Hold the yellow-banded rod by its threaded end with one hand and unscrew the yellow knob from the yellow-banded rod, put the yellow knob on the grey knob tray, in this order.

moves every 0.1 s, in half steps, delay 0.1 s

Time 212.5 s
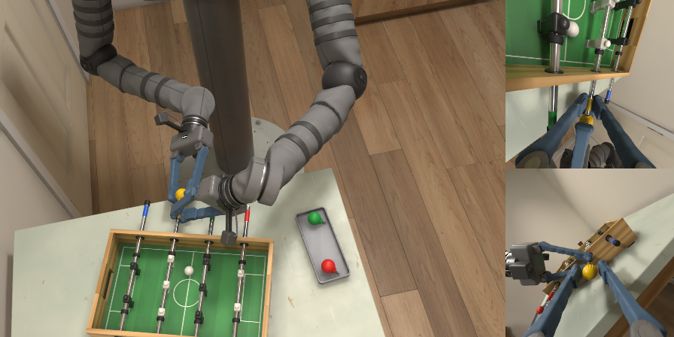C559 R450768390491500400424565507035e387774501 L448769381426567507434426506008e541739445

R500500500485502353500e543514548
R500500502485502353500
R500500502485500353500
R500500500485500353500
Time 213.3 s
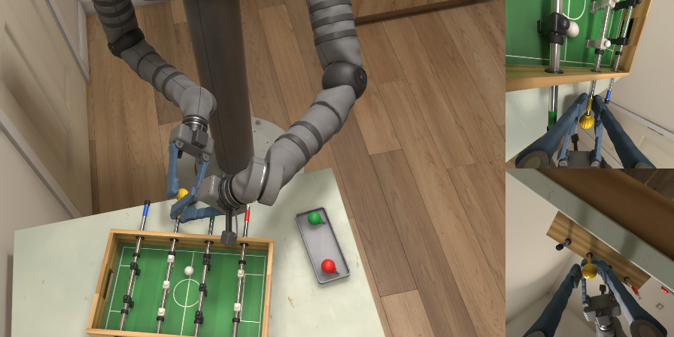C559 R450768390491500400580560493035e402777518 L448769381426567507434426506008e542739445

R500500500485502353500e548496535
R500502502485502353500e548496533
R500500502485500353500
R500500500485500353500
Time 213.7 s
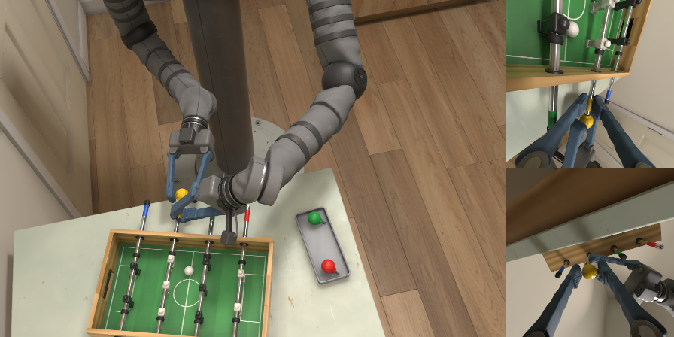C559 R450768390491500400596475491035e411777524 L448769381426567507434426506008e542739445

R500500500486500368465
R500500500494500452500e513498507
R498500500504500546500e480504489
R500500500511500617500e458508476
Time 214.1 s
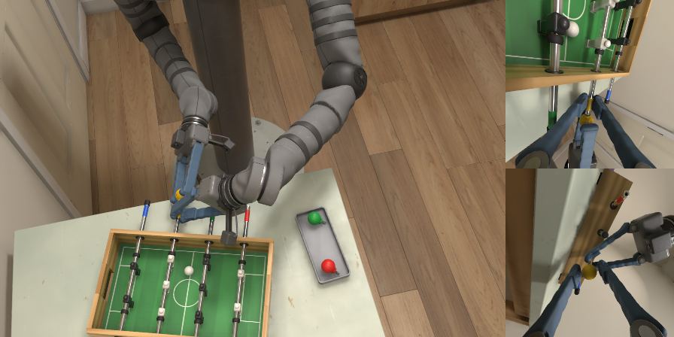C559 R450769390491500400554416495035e418775529 L448769381426567507434426506008e541739445

R500500500513500642500e455508472
R500500500515500647500e454506469
R500498500515500647500e452504467
R500498500515500647500e452504465
